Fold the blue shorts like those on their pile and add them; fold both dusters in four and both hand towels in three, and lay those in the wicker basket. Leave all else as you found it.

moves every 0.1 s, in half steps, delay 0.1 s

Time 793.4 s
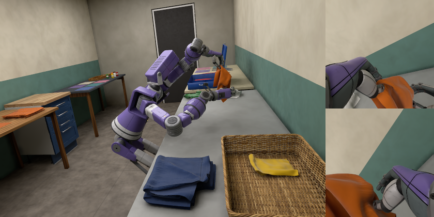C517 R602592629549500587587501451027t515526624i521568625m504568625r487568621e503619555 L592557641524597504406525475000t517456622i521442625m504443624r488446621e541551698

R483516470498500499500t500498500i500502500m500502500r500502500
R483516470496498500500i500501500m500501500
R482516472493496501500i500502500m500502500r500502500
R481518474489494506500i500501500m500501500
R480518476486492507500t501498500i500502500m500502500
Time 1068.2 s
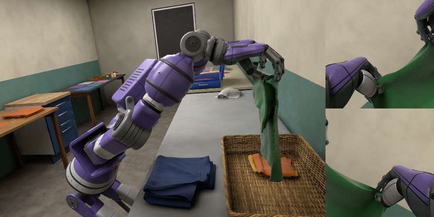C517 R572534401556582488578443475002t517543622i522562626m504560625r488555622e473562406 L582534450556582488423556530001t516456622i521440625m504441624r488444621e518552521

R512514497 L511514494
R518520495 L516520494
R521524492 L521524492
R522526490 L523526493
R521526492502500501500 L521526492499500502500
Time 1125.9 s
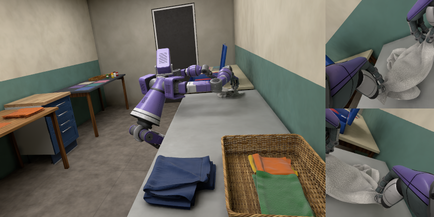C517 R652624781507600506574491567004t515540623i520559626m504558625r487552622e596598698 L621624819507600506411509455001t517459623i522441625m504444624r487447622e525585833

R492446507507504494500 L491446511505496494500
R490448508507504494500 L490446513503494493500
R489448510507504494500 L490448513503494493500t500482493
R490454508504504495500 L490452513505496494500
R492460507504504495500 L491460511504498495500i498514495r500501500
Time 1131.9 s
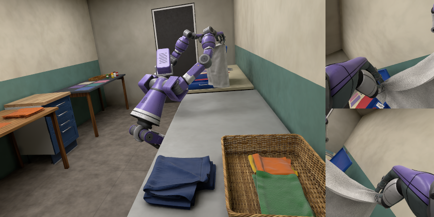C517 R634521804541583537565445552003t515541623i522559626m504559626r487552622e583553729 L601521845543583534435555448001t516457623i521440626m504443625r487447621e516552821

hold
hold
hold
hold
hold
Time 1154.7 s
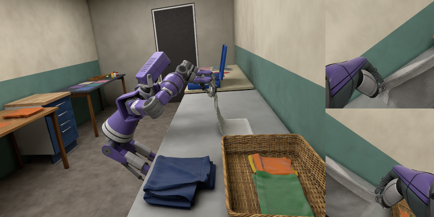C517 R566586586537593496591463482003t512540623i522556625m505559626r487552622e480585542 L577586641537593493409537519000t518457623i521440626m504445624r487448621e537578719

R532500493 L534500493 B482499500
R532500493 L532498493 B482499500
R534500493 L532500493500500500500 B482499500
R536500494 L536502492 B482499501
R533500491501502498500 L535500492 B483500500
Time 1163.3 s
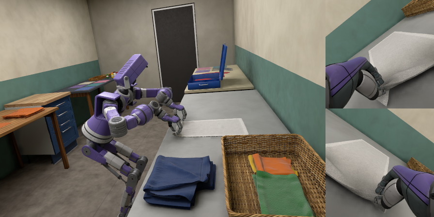C517 R508645598516599500597484480009t515535624i521559625m504559625r487559622e428607544 L519645653515599497403516520009t516465624i521441625m504441625r487441621e496610734

R497498501t500498500i500502500m500503500r500503500 L497500501t500502500i500497500m500498500
R496498498t500497500i500504500m500504500r500505500 L497498501t501503500i500496500m500496500r500495500
L496498500r500497500
R497500501t500496500i500504500m500504500r500505500 Lt500504500i500496500m500495500r500496500
R497500503i500502500m500502500r500502500 L497500501t500502500i500498500m500498500r500498500
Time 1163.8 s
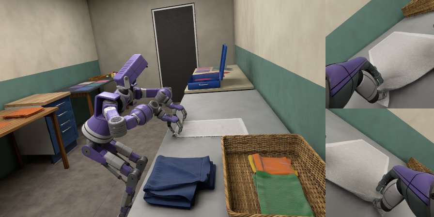C517 R507645598516599500597484480021t515529624i521565625m504565625r487566622e428607543 L518645653515599497403516520022t515471624i521435625m504435625r487434621e496610734

R495496502t500496500i500503500m500503500r500503500 L495498502t500503500i500497500m500497500r500497500
R493492501 L492492503t500503500i500498500m500498500
R490486502t500496500i500504500m500504500r500504500 L490486502t500504500i500496500m500496500r500496500
R488480501t500498500r500502500 L488478501m500498500r500498500
R490470502t500495500i500505500m500506500r500505500 L490470502t500506500i500494500m500495500r500494500
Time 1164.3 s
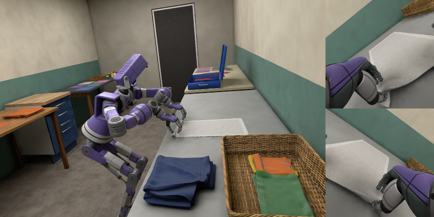C517 R506644599516599500597484480030t515524624i521569625m504569625r487570622e427607543 L517644653515599497403516520030t515476624i521431625m504430625r487430621e496610734

R495464502499500502500t500498500i500502500m500502500r500502500 L494466499501500503500t500503500i500498500m500498500r500498500
R505460502500500504500t500494500i500505500m500505500r500506500 L503462497t500506500i500495500m500494500r500494500
R517460501502500505500t500497500i500502500m500502500r500502500e520476505 L516460494500500504500t500502500i500498500m500498500r500498500e504470491
R525462498502500505500t500494500i500506500m500506500r500505500 L525460489502500505500t500505500i500494500m500494500r500495500
R531466499500500504500t500498500i500502500m500502500r500502500 L530466487502500505500t500502500i500498500m500498500r500498500
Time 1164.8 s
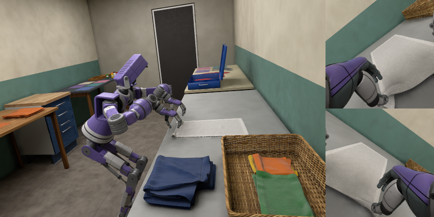C517 R506634599514599501597487480042t515518624i521576625m504576626r487576622e429602544 L516635653513599497403514520043t515482624i521424625m504424625r487424622e497604733

R534474498500500504500t500495500i500505500m500505500r500505500 L532474488502500505500t500505500i500495500m500495500r500495500
R533482500499500506500t500498500i500502500m500502500r500502500 L532482488500500504500t500502500i500498500m500498500r500498500
R536488499499500506500t500495500i500505500m500505500r500505500 L534488489500500504500t500505500i500495500m500495500r500495500
R541490497499500506500t500498500i500502500m500502500r500502500 L537490486500500504500t500502500i500498500m500498500r500498500
R542492495498500505500t500495500i500504500m500504500r500504500 L541492488500500504500t500505500i500496500m500496500r500496500
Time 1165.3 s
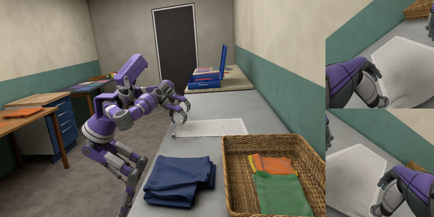C517 R514628599509600501598492480052t515513624i521581625m504581626r487581622e437599547 L524628650508600498402508520052t515487624i521419625m504419625r487419622e498600729

R542494495498500505500t500498500i500502500m500501500r500502500 L541494488500500504500t501502500i500498500m500498500r500498500
R537496495498500504500t500496500i500503500m500503500r500504500 L536496488500500504500t501504500i500497500m500497500r500497500
R533498495499500502500t500498500r500502500 L531496490501500503500
R521500497499500502500t500498500i500502500r500502500 L520498494501500503500i500498500m500498500r500498500e502490492
R513500500 L512500497t500501500
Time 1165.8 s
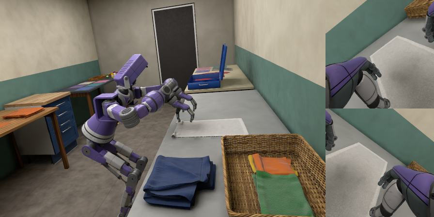C517 R525627597504600499598496480062t515508624i521585625m504585626r487586622e446598552 L535627647504600499402504520062t515492624i521415625m504415625r487414622e499599725

R506500501 L507500499
R503500499
hold
hold
R502504501 L502504501
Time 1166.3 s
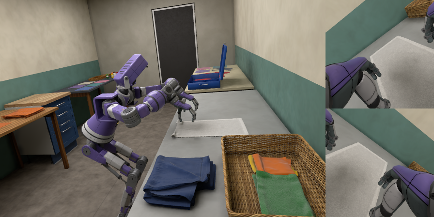C517 R526627597503600499598496480063t515508624i521586625m504586626r487587622e446598552 L536627646503600499402503520064t515492624i521414625m504414625r487414622e499598724

R506508501 L504508500
R515514500501500503500 L510514498
R520520500501498503500 L514522498499498502500
R524530500 L519530498
R525536498502498501500 L521536497501498503500
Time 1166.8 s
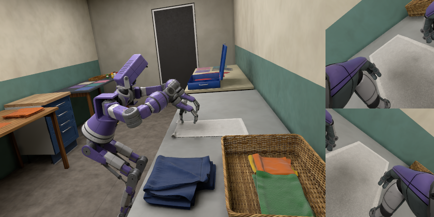C517 R529630598502600499598498481063t515508624i521586625m504586626r487587622e448600553 L538630646502600499402502519064t515492624i521414625m504414625r487414622e499600724

R522540499501498503500 L519540498501498503500
R518542499501498503500 L516544499501496503500
R513542500 L512542499
R509542500500498500500 L507540499
R504536500 L503536497
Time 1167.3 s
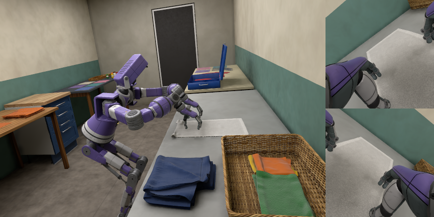C517 R534641597500600500598500482063t515508624i521586625m504586626r487587622e450604555 L542641646500600500401500517064t515492624i521414625m504414625r487414622e499605722

R503530499 L503532499
R501522498 L500522500e499504502
R500514500 L500512500
hold
hold
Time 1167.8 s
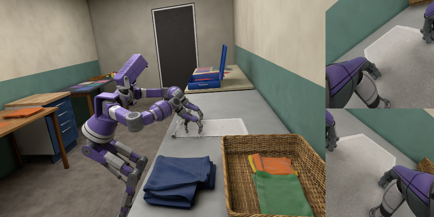C517 R535647597500600500599500483063t515508624i521586625m504586626r487587622e450607555 L543647645501600500401501517064t515492624i521414625m504414625r487414622e499608723

L500500500
hold
R500500500
R500504500 L500504500
R500506500 L500506500
R500508500 L500508500
R500508500 L500508500
R500508500 L500510500499500502500
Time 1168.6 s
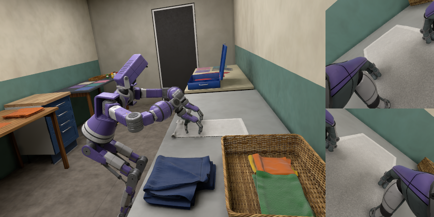C517 R535648597501600500599499483063t515508624i521586625m504586626r487587622e450608555 L543648645501600500401501517064t515492624i521414625m504414625r487414622e498609723

R500506500 L500508500
R500508500m500501500 L500508500
R500508500m501501500 L500508500
R500508500 L500508500
Rm501501500
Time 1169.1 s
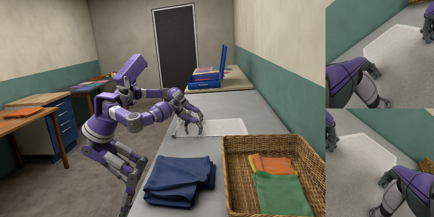C517 R535649597501600500599499483063t515508624i521586625m504586625r487587622e450608555 L543650645500600499401500517064t515492624i521414625m504414625r487414622e498610723

R500508500i499500500 L500510500
R500510500t501499500
Rm500501500 Lm501500500
R501508498501500503500
hold
R500510500m500502501
Ri500501500 L500508500t499501500m500500501
hold
Rt501500501
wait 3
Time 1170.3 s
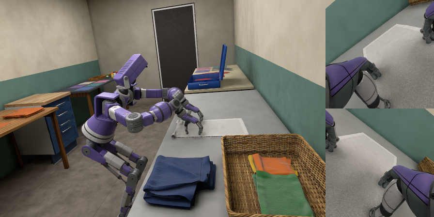C517 R535649597501600500599499483063t515508625i521586625m504586625r487587622e450608556 L543650645500600499401501517064t515493624i521414625m504414625r487414622e498610723

Rm499503501
Rt500501499i500498500m500500501r500496500
R500510500t500506500i500495500m500498500r500494500 L500510500500500500500t500501501
Rt500508500i500494500m500497500
R498508499t501509500i500493500m500495500r500495500 Lt500500501r500502500
Rt501508499m500495500r500496500 Lt500493500i500504500m500502500r500506500
R500510500t500504499i500496500m500496500r500495500 L500510500t501485499i500508500m500504499
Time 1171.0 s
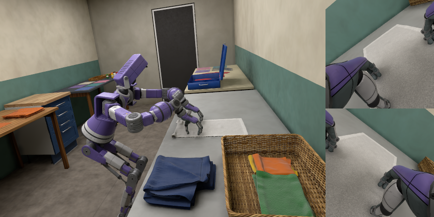C517 R535649597501600500599500483053t515514625i521581625m504583625r487580622e450608555 L543650645501600499401501517063t515492625i521414625m504414626r487414622e498610723

Rt500502500i500496500m500496500r500495500 Lt501477497i500512499m500507499
Rr500496500 L502508501t502478496i500512499m500507499r500503500
Rt500499500i500499500m500498500r500499500 Lt501486497i500510499m500508499r500507500
Rt500497500i500503500m500501500r500505500 L500508500t500496500m500507500r500509500
Rt500496500i500504500m500503500r500508500 L500508500t499503501i500504500r500508500
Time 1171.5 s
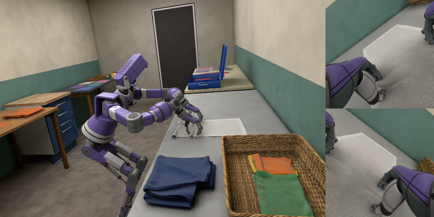C517 R535649597501600500599499483047t515516624i521577625m504579625r487575622e450608555 L543650645501600499401501517029t516469621i521427625m504423624r487423622e498610723

Rt500496500i500505500 Lt499505502m500503501r500506500
Rt500496500m500504501 L499510502m500502501r500505500
Rt500496500i501504500 Lt499505502i500501501
Rm500503501 L499510502502500501500
Rt500500501i500501501m500501501r500498500 Lm500501500r500501500
R500510500t500506500i500497500m500499500r500494500 Lt500506501i500498500m500499501r500498500
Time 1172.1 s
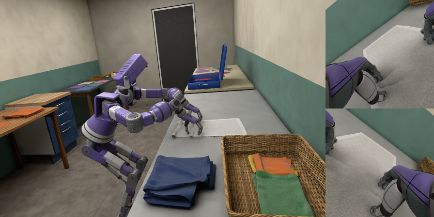C517 R535649597501600500599499483055t515512624i521582625m504581625r487582622e450608556 L543650645501600499401501517029t515473624i521429625m504428625r487432622e498610723

Rt501511500i500494500m500498500 Lt500510501i500494500m500495501r500492500
Rt501516498i500491499m500496500 L500510500t500513501i500491500m500492501r500488500
Rt501512499r500498499 Lt500513500i500492500m500492500r500490500
Rt500506499m500496500r500496499 Lt500511500i500493500m500493500
Rt500501500i500497500m500497500r500495500 Lt500510500
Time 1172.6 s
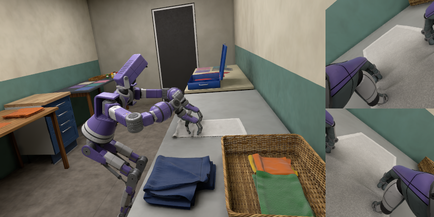C517 R535649597501600500599499483037t515525623i521576625m504578625r487576622e450608556 L543650645501600499401501517044t515481624i521422625m504422625r487422622e498610723

Rt500499500 Lm500496500
R498510499t500498501r500497500 Lt500501500i500501500m500501500r500502500
Rt500496501i500500501r500501500 L500508500t500494500i500503500m500501500r500505500
Rt500493501i500502500m500501501r500505500 Lt501485499i500507500m500504500
Rt500491501i500504500m500502501r500507500 Lt501478497i500511499m500505499
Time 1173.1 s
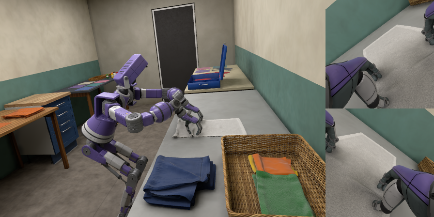C517 R535649597501600500599499483034t515525624i521574625m504575624r487571622e450608555 L543650645501600499401501517053t515487624i521420625m504419625r487422622e498610723

Rt500491501m500502501 Lt502479496i500511498m500506499
Rt500492501m500503501 L500510500t501489498i500507499m500505500r500504500
Rt500493501i500503501 Lt500499501m500504501r500505500
Rt500494500m500503501 Lt499504502i500501501r500506500
R500510500t500499500i500499500m500500501r500498500 Lt499505502
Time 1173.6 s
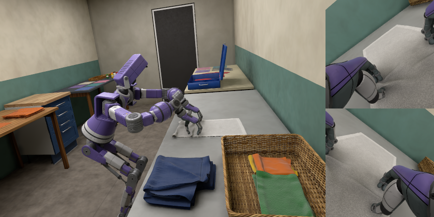C517 R535649597501600500599499483044t515517625i521577625m504576625r487578622e450608555 L543650645501600499401501517022t516465621i521430624m504427624r487428622e498610723

Rt500501500i500499500 Lt499507501i500499500m500500501r501500500
Rt500507499i500497499m500499500r500494500 L499510502t499511502i500496501m500498501r500495500
Rt501512498i500494499m500498499 Lt499513502i500494501m500497501r500493500
Rt501514498i500493499m500497499 Lt500512502
R500508500t500509499i500495500r500498500 L500510500t500511501i500495500m500496500
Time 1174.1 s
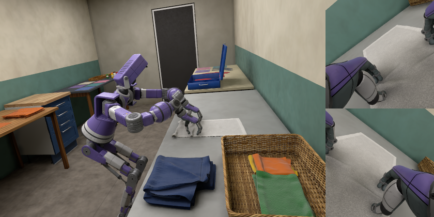C517 R535649597501600500599499483040t515520624i521575625m504576625r487573622e450608556 L543650645502600499401502517031t515474623i521428625m504427625r488427622e498610723

Rt500502500i500498500r500498500 Lt500510501i500496500
R498508499m500499501r500497500 L500510500t500509500m499497500
R498510499t500498501i500499500m500499501 Lt500503500i500501500m500501500r500502500
Rt500496501r500499500 Lt501495500i500502500m500501500r500505500
Rt499494501i500501500m500500501r500503500 L499508502t501487499i500506500m500503500
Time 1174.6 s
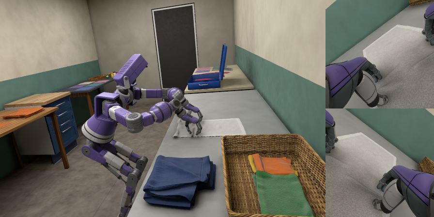C517 R535650597501600500599499483029t516528623i521572625m504573624r487569622e450608555 L543650645501600499401501517043t515482624i521424625m504424625r487424622e498610723

Rt499493501m500501500r500505500 Lt502479496i500510498m500504499
Rt499496501i500499501m500499501r500502500 L502510501t502479495i500511498m500505499
Rt500502500i500499500r500497500 Li500509498m500506499r500503500
Rt501507499i500497500m500499500 Lt500497500i500504500m500504500r500504500
Rt501510498i500495499m500498499r500496500 Lt499504502i500501501m500502501r500504500
